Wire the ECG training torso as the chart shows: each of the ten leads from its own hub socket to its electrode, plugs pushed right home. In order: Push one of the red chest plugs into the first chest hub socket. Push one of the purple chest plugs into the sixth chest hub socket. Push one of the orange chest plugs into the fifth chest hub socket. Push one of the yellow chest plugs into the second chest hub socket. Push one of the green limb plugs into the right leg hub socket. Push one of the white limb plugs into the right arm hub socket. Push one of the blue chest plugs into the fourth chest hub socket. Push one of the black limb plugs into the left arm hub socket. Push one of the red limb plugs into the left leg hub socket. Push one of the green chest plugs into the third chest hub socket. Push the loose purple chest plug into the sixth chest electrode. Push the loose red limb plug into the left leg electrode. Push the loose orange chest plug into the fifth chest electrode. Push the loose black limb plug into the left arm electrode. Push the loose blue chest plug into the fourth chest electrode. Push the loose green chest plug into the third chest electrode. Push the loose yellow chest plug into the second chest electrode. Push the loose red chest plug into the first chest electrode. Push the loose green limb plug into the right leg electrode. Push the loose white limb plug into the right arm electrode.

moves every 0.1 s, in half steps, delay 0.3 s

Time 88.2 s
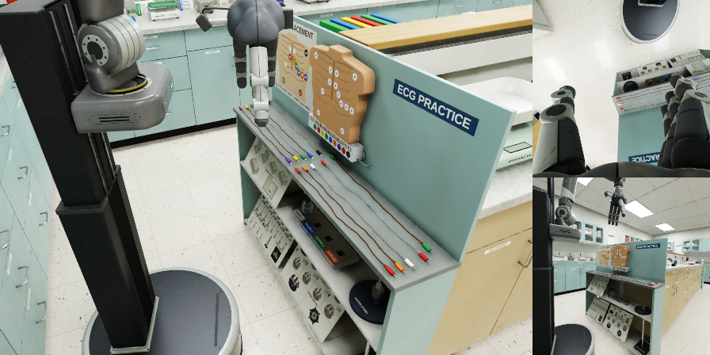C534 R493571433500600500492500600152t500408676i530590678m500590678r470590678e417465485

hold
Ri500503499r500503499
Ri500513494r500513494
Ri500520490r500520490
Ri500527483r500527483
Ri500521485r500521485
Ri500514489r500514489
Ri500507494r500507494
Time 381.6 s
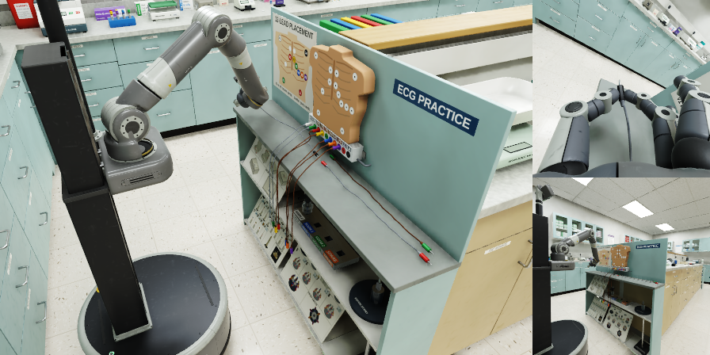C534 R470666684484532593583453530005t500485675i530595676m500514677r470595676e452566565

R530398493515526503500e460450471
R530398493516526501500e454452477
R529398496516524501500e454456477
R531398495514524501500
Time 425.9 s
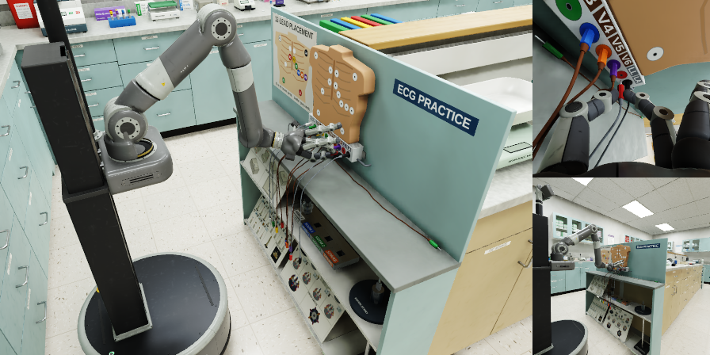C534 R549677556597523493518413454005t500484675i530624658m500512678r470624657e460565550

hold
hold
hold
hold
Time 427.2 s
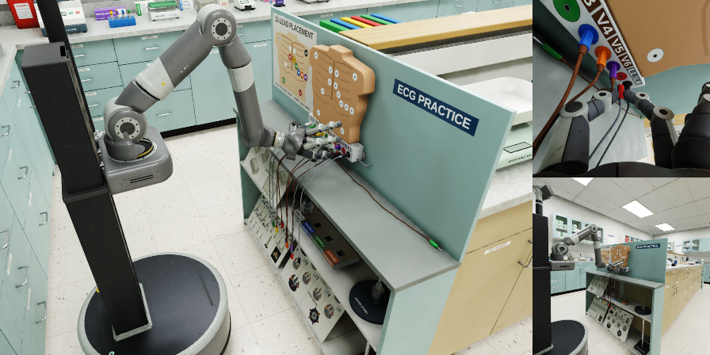C534 R551677557597523493517413454005t500484675i530627655m500512678r470625656e460566550

R511500508488502495500
R511500508482500491500
R508500507487500493500
hold
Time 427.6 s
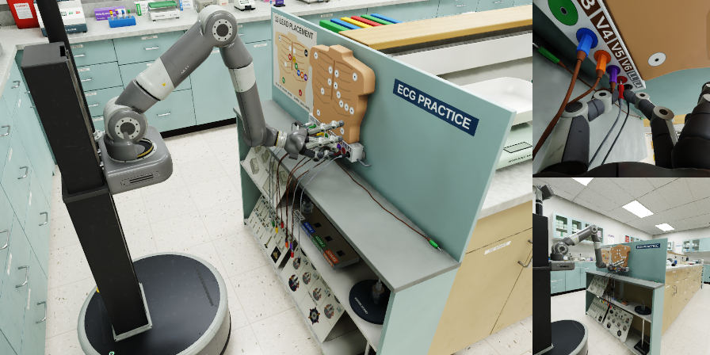C534 R553677558597521491516411457005t500484675i530627655m500512678r470625656e461567552

hold
hold
hold
R506500503496500497500
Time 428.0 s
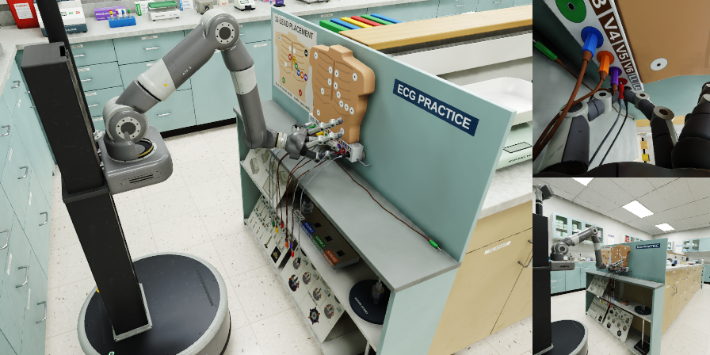C534 R553677558598518490513408462005t500484675i530627655m500512678r470625656e461569554

R510502506485500492500
R514502509474500489500
R516502510473500487500
R516502510476500488500
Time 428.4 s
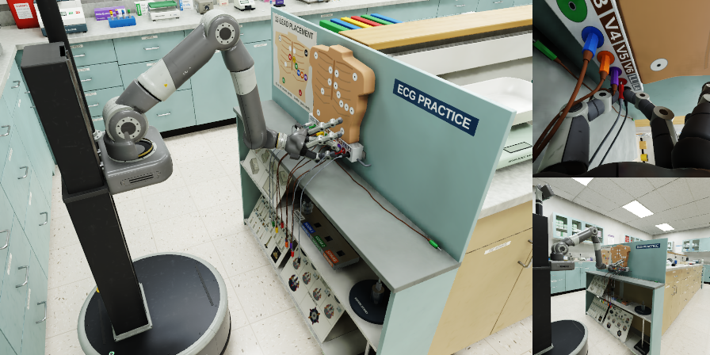C534 R554677558598515489511406467005t500484675i530627655m500512678r470625656e462571556

R518502509
R519500510
R515500508
hold
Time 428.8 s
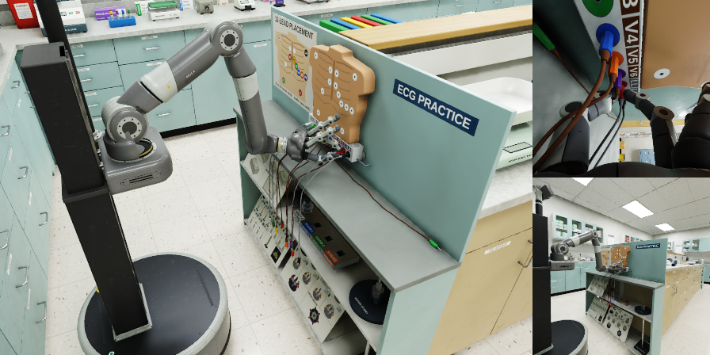C534 R555677559599507487504402482004t500485675i530627655m500512678r470625656e463577561

hold
hold
hold
hold
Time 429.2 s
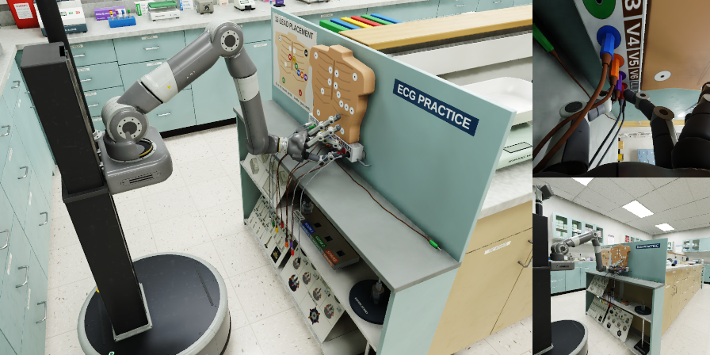C534 R556677559599507487504402482004t500485675i530627655m500513678r470625656e463577561

hold
hold
hold
R510500506t500494501i500498502m500494497r500500501
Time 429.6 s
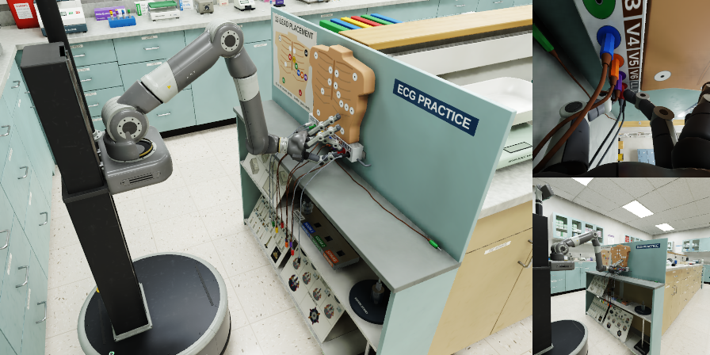C534 R556677559599507487504402482004t500485675i530627655m500513678r470625656e463577561

R507500505t500484501m500517500
R506500503t500482501m500520500
R498500501t500483501m500519501
R478498498t500486501m500505501
R460492496502502499500t500490500m500497500
R444470484512506498500t500494500e480466492
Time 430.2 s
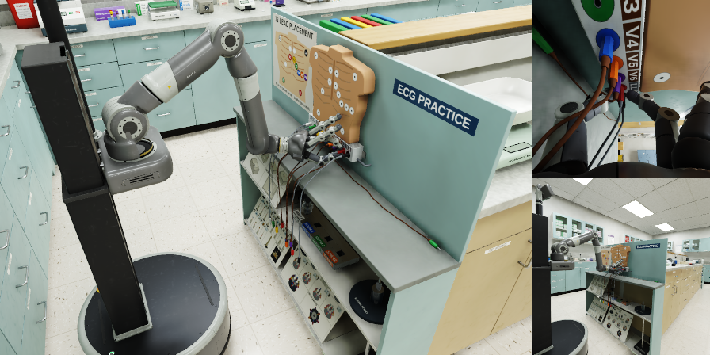C534 R556677560599506488504402482030t500474675i530625657m500527678r470625657e463577561

R438452467521508498500t500498500m500497500e473446478
R446446449529512496500t500501500e468440469
R462450436533516498500t500506500e469442462
R480462423534518500500t500508500e476450454
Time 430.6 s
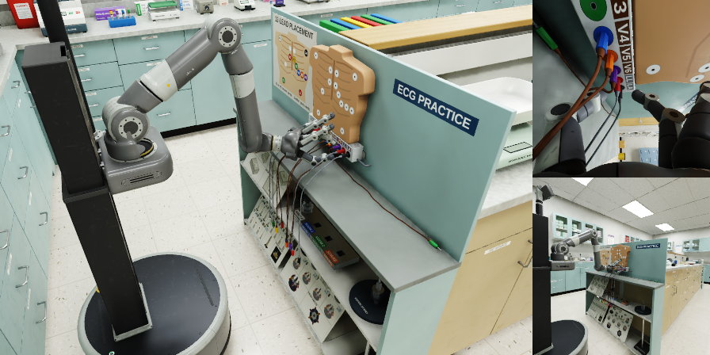C534 R546672557599507486503403476041t500463676i530625657m500528678r470625657e459569559

R491472410533520498500e483460450
R501484402532520501500e488470447
R509492401530520502500e492472446
R518498405530520502500
